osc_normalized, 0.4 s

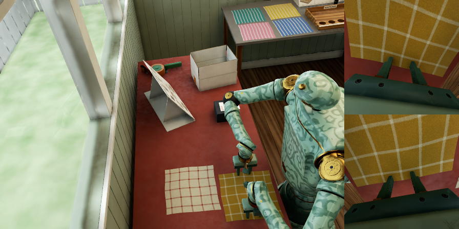R 336 -43 13, 0 -1 -100, 100 2 0, 46. L 337 191 13, -1 -1 -100, -100 -3 1, 47. Base. Camera 591 856 1353, 5 -72 -70, -99 3 -11

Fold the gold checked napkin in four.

[-0.001, 0.001, -0.013, 0.000, 0.000, 0.000, 0.17, 0.000, -0.002, -0.008, 0.000, 0.000, 0.000, 0.20, 0.000, 0.000, 0.000]
